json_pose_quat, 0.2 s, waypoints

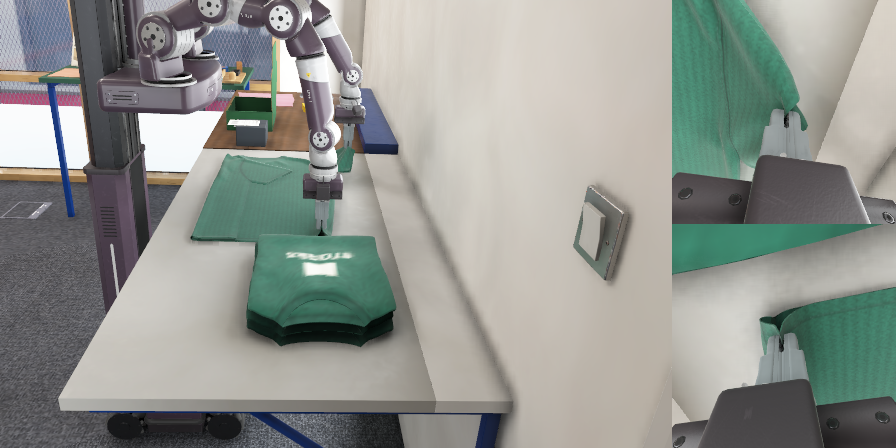R 440 -308 46, 0 0 -100, -100 1 0, 3. L 535 187 106, 0 0 -100, 100 0 0, 3. Base. Camera 390 -1601 632, 6 91 -41, 100 -5 5
{"right": {"position": [0.440, -0.308, 0.046], "rotation": [0.001, -0.705, 0.709, -0.001], "gripper": 0.003}, "left": {"position": [0.535, 0.187, 0.106], "rotation": [0.000, 0.708, 0.706, -0.001], "gripper": 0.003}, "base": [0.000, 0.000, 0.000]}

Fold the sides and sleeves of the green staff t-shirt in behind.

{"right": {"position": [0.440, -0.307, 0.047], "gripper": 0.006}, "left": {"position": [0.533, 0.187, 0.109], "gripper": 0.004}}
